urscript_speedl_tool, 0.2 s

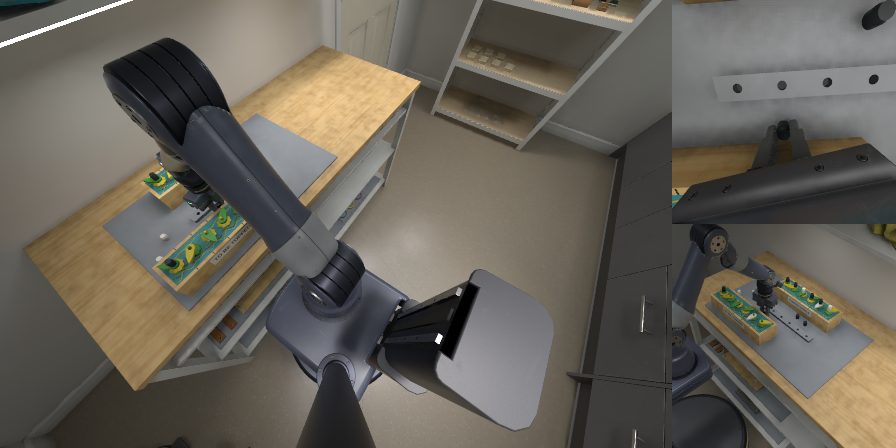R -387 636 400, 0 100 0, 38 0 92, 18. Base. Camera 674, 0 88 47, 100 0 0

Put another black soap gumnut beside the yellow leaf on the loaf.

speedl(in_tool([-0.018, -0.054, -0.209, 0.00, -0.01, -0.13]), a=5)
rq_move(224)
set_base([0.000, 0.000, 0.00])
